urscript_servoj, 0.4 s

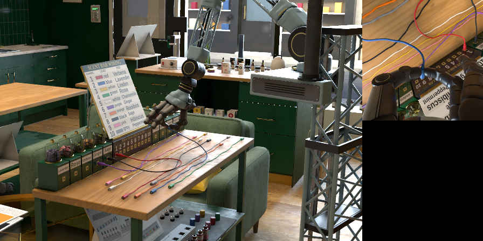R joints 4 49 22 126 -1 -9 -66, 601 223 1002, 22 32 -92, 21 91 37, 3, tips 0 -14 158, 30 94 176, 0 12 160, -30 95 176. Torso joints 753. Base. Camera -1015 1937 1569, 65 -73 -22, -74 -67 2
servoj([0.0656, 0.8559, 0.3827, 2.1954, -0.0169, -0.1588, -1.1503])
rq_move(250)
set_thumb([0.000, -0.014, 0.158])
set_index([0.030, 0.094, 0.176])
set_middle([0.000, 0.012, 0.160])
set_ring([-0.030, 0.095, 0.176])
set_torso([0.753])
set_base([0.000, 0.000, 0.0000])

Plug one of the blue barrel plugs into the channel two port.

servoj([0.0568, 0.9829, 0.5070, 2.0790, -0.1603, -0.0801, -1.2220])
rq_move(255)
set_thumb([0.000, 0.001, 0.148])
set_index([0.030, 0.095, 0.176])
set_middle([0.000, -0.013, 0.143])
